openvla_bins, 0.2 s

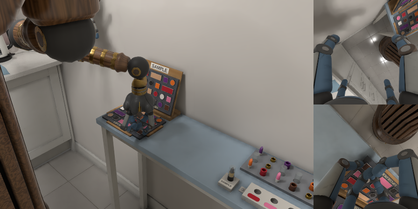R -68 105 1144, 0 85 52, -74 -35 57, 25, tips 0 -22 178, 34 0 132, 1 23 179, 17 0 149. L -385 -356 1329, 0 86 51, 89 24 -40, 195, tips 0 110 179, 110 0 179, 0 -110 179, -110 0 179. Base. Camera 709, 0 -86 -52

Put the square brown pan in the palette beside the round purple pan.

128 125 127 128 128 128 33 128 128 128 128 128 128 128 128 128 128 128 128 128 128 128 128 128 128 255 128 128 128 128 128 128 128 128 128 128 128 128 128 128 128
